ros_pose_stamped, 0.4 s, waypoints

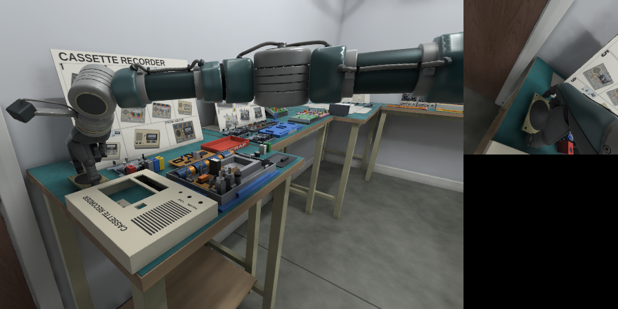R 723 153 21, -1 1 -100, 100 -1 -1, 58, tips 15 -2 124, 15 97 125, 7 45 62, -10 43 56, -22 42 50. Base. Camera 180 279 253, 62 -70 -34, -74 -67 3
pose: {position: {x: 0.7235, y: 0.1525, z: 0.0215}, orientation: {x: -0.709, y: -0.705, z: 0.000, w: 0.005}}
gripper: {position: 0.0582}
thumb: {thumb_x: 0.0146, thumb_y: -0.0022, thumb_z: 0.1241}
index: {index_x: 0.0146, index_y: 0.0967, index_z: 0.1250}
middle: {middle_x: 0.0067, middle_y: 0.0452, middle_z: 0.0623}
ring: {ring_x: -0.0104, ring_y: 0.0425, ring_z: 0.0555}
little: {little_x: -0.0220, little_y: 0.0417, little_z: 0.0505}
base: {forward: 0.0000, left: 0.0000, turn_left: 0.000}

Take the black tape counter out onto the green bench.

pose: {position: {x: 0.7235, y: 0.1523, z: 0.0217}, orientation: {x: -0.709, y: -0.705, z: -0.001, w: 0.005}}
gripper: {position: 0.0626}
thumb: {thumb_x: 0.0146, thumb_y: -0.0052, thumb_z: 0.1240}
index: {index_x: 0.0146, index_y: 0.0986, index_z: 0.1250}
middle: {middle_x: 0.0067, middle_y: 0.0447, middle_z: 0.0694}
ring: {ring_x: -0.0104, ring_y: 0.0409, ring_z: 0.0601}
little: {little_x: -0.0210, little_y: 0.0397, little_z: 0.0555}
